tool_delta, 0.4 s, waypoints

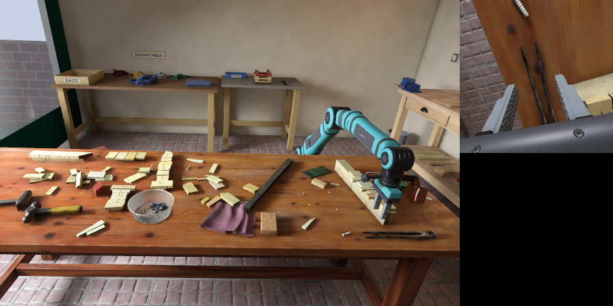R 594 656 892, 0 100 0, 0 0 100, 49. Base. Camera 1543, 2 44 90, 100 -4 0

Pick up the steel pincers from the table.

R489493603500500499500 B500500500
